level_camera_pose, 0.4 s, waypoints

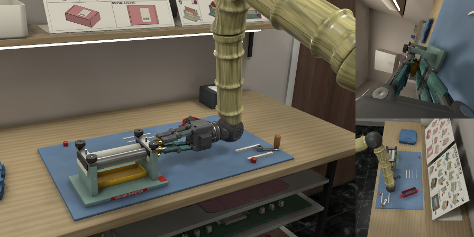R -23 474 1017, -86 0 -50, 1 100 -1, 18. Base. Camera 562, 1 37 93, 100 -3 0
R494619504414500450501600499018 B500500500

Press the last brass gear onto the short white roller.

R494618503413500450500600499010
